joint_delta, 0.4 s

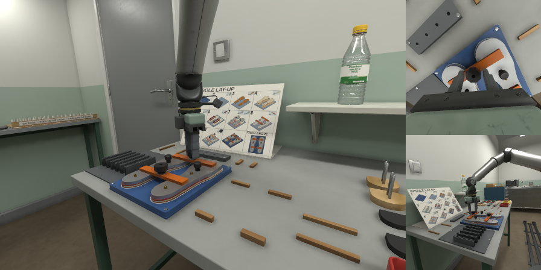R joints 20 59 50 93 -53 55 -100, 592 120 47, 0 0 -100, -51 -86 0, 44. Torso joints 510. Base. Camera 169 -235 222, 78 58 -22, 59 -81 -3

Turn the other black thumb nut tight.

R500500500500500500499478 B500500500
